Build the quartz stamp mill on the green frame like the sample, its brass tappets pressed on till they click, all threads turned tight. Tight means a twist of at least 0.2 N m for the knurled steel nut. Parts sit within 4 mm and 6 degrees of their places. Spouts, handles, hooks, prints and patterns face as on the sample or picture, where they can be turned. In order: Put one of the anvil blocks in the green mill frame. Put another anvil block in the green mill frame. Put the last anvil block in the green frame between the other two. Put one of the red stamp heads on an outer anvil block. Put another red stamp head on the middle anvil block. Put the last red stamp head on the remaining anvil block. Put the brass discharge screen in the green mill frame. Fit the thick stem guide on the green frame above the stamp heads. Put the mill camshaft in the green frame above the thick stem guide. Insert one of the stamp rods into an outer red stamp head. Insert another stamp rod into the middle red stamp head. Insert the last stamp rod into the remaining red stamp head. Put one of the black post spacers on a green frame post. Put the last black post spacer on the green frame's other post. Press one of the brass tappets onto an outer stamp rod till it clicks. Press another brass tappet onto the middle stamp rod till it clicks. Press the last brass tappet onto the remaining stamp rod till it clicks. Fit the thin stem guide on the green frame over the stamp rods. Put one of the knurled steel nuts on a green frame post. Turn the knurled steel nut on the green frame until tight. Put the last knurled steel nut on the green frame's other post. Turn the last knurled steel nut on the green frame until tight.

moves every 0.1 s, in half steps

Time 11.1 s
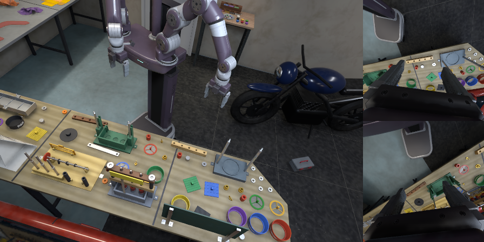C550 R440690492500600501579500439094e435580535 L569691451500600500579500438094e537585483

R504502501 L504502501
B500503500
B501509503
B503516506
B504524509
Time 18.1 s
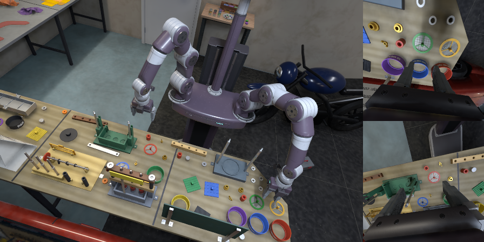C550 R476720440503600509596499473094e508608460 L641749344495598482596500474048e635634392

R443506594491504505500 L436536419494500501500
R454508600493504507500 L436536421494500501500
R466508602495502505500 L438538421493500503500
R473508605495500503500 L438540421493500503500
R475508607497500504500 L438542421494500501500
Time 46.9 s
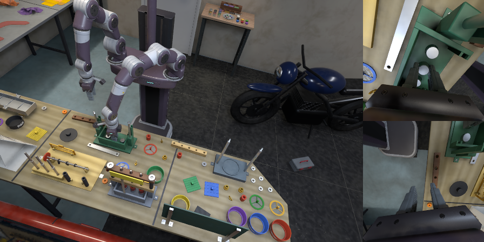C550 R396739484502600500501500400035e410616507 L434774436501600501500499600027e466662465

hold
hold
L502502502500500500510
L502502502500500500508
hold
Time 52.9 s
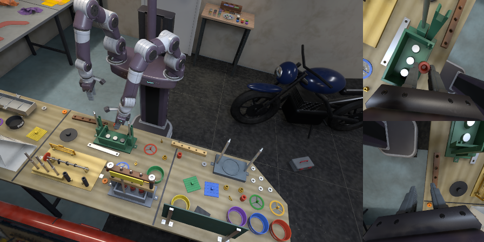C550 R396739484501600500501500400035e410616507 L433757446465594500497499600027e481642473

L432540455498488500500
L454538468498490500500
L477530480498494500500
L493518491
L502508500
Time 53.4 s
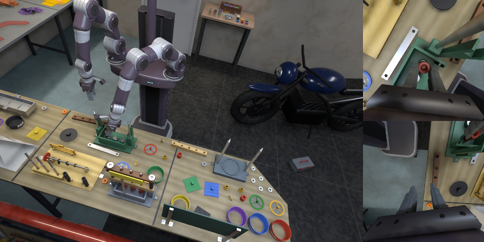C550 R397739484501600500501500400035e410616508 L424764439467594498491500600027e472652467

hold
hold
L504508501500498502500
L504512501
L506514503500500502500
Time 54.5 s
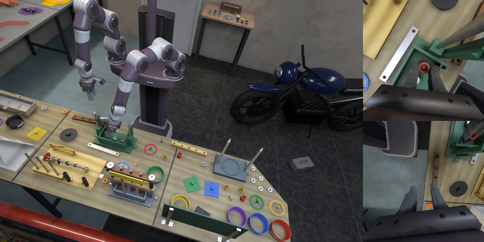C550 R397739484502600500501500400035e410616507 L424767439466594497491500600027e472654467

L506504503500500500508
hold
hold
L505492505
L506474503
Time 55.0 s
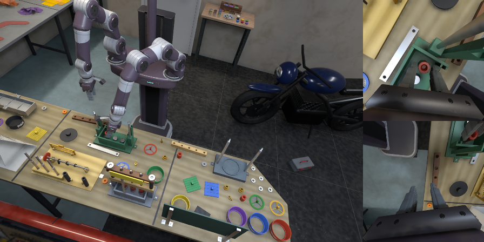C550 R396739484502600500501500400035e410616507 L424766439466594497491500600035e472654467

L511466506
L520470511500502498500
L535474522501502496500
L554474533501502496500
L570470542501502496500
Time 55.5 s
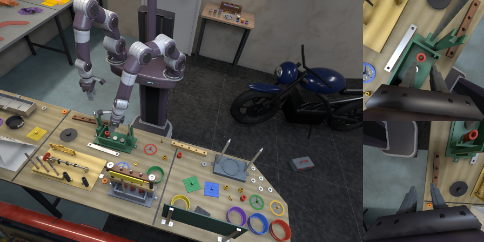C550 R396739484502600500501500400035e410616507 L430757443468595497492500600035e476644471

L584466546501502494500
L594466545501502492500
L597470540502500490500
L603476530502500486500
L607484517503502484500
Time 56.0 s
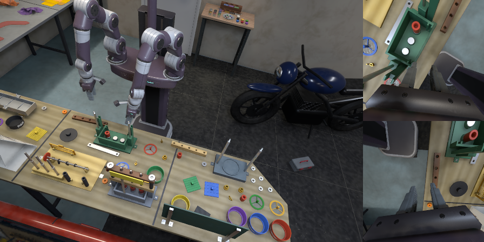C550 R397739484502600500501500400035e410616507 L454747453475597497493501600035e490630478

L609492501503502482500
L611502487503502482500
L607514474503500484500
L605522464502500486500e526508464
L600528457500502488500
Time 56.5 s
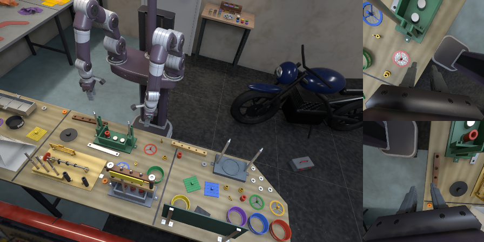C550 R397739484502600500501500400035e410617508 L480746449487599500494500600035e501626471

L595530452499502492500
L593532450
L591536450501500496500
L589538449501502496513
L587538449
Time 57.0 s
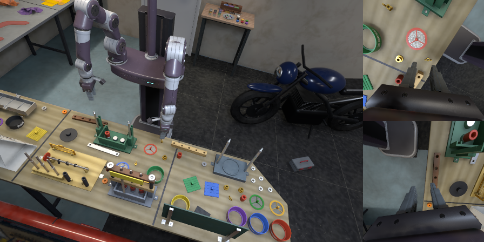C550 R397739484502600500501500400035e410617508 L506755433491600501496499600044e516635459

L587538449498502498500
L587540447
L581542448499502496500
L576542453499504494500
L563538461499504492500
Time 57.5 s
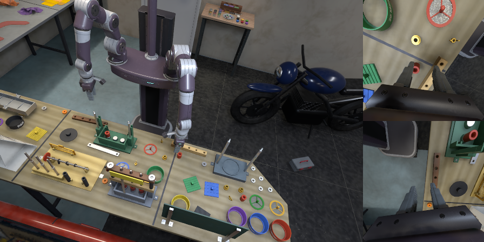C550 R397739484502600500501500400035e410617508 L528765419494600501498499600048e530648451

L540532476498502489500
L522522487498502489500
hold
hold
hold
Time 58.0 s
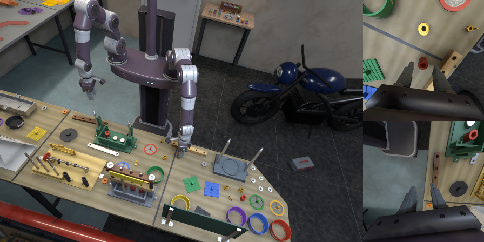C550 R396739484502600500501500400035e410617508 L533769416500600500499500600048e531652449

L502518498
L501532496
L500532498
L502526500
L502520500
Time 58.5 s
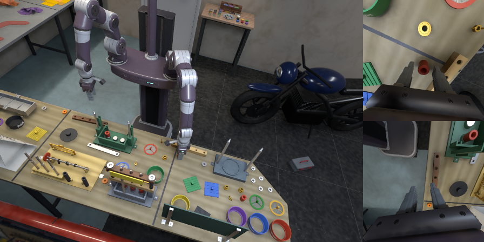C550 R397739484502600500501500400035e410617508 L533775415500600500499500600048e531658447

L502514500
L504508501
L504504501
hold
L502502500500500500460
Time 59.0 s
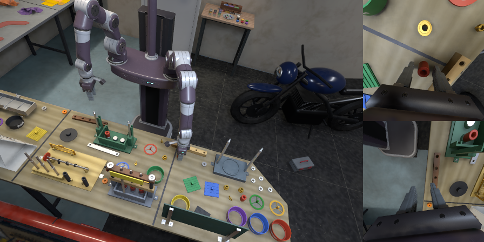C550 R397739484502600500501500400035e410617508 L533777415500600500499500600048e531659446

L502502500500500500460
L502502500500500500463
hold
L502500500
L498486500
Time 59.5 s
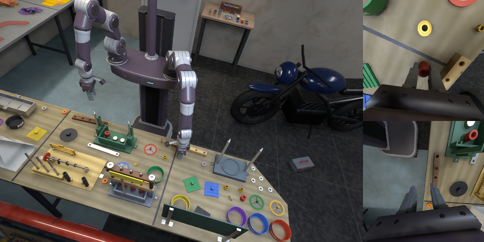C550 R397739484501600500501500400035e410617508 L533776415500600500499500600028e531659446

L490470498
L468462499
L444460495
L424464492
L412466490500500500500
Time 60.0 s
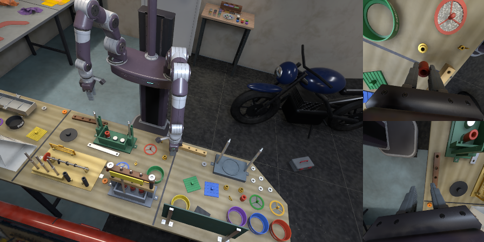C550 R396739484501600500501500400035e410617508 L518766414501600500499500600028e522651448

L407468489
L405468487
L403472485
L403474485
L404474483
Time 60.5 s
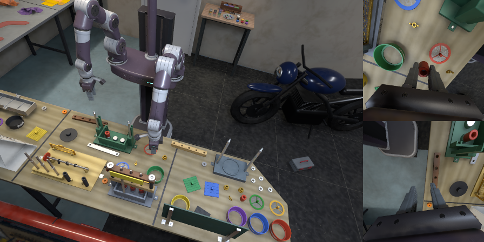C550 R397739484501600500501500400035e410617508 L491758410501600500499500600028e505646451

L404474483
L403478485
L401478486
L402480493
L401482500500498502500
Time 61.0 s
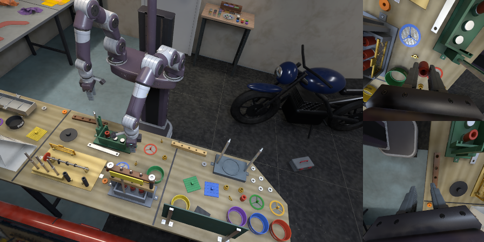C550 R396739484501600500501500400035e410617508 L463751407501600500499500600028e490649453

L402486515
L408492532500500502500
L419500554
L432508572
L448520583
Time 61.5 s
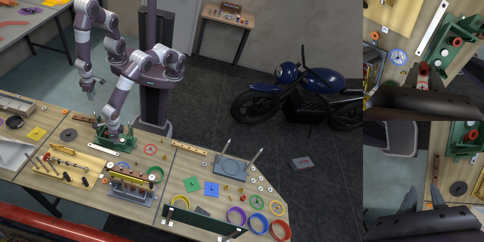C550 R396739484501600500501500400035e410617508 L440751420501600500499500600028e476649460

L460532587
L474546575
L485554558
L494552538
L499538516
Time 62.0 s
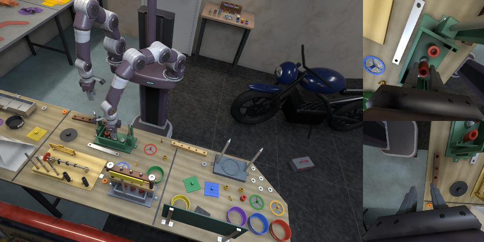C550 R396739484502600500501500400035e410617508 L434764436501600500499500600028e468652467

L503520507
hold
hold
hold
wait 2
L502506500502502500500
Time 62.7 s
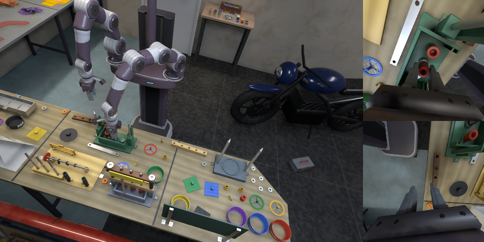C550 R396739484502600500501500400035e410617508 L434765436500600500499500600028e468654466

L502512502
L502512502
L502510502
hold
hold
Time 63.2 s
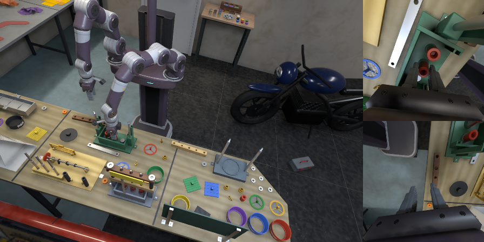C550 R396739484502600500501500400035e410617508 L434768436501600501500499600028e467656466

hold
R504478501 L504502501500500502510
R504452501 L504498501500500502508
R504432501 L504482503
R504424501 L505464505
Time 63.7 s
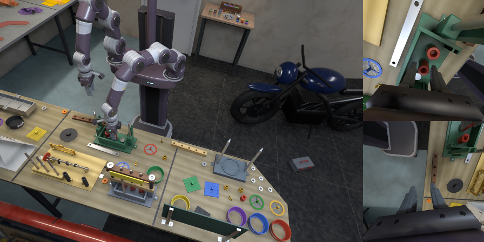C550 R396727484501600500501500400035e414611516 L434765436500600501500499600036e468655466

R502436500 L511462510
R502456500 L518462515500498500500
R504480499 L532456525
R504494499 L545448535502498502500
L552440545501500504500
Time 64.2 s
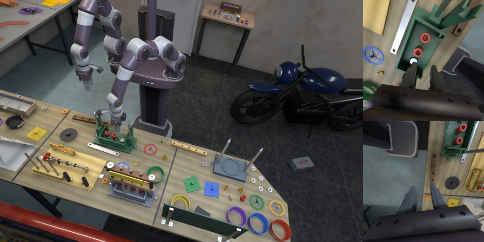C550 R396719484502600500501500400035e418607524 L442752443498600501498499600036e473641471

L553436551501502504500
L552434555502502502500
L550436556502502500500
L546440552500502498500
L541448547501500494500
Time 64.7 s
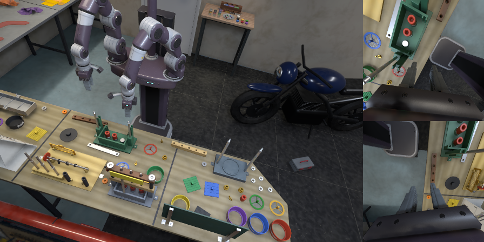C550 R396719484502600500501500400035e417607524 L454734457497600500500500600036e486622484

L533460536
L523474522503500494500
L513488510
hold
hold
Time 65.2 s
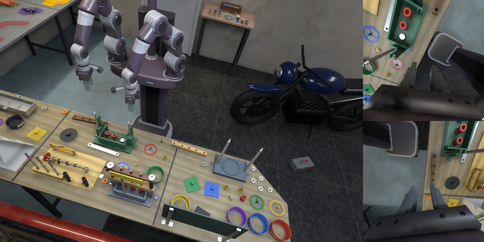C550 R396719484502600500501500400035e417607523 L458729461500600501500499600036e491616490

hold
hold
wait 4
B502503500
B508510500
L506502499 B516520501
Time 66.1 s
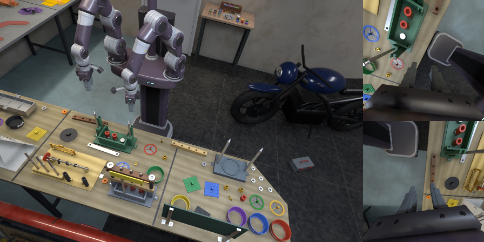C550 R397719483502600500501500400035e419607522 L459728460500600501500499600036e492617488

R509502493 B523531501
B530540501
B534544501
B535547501
L491504507 B536551501
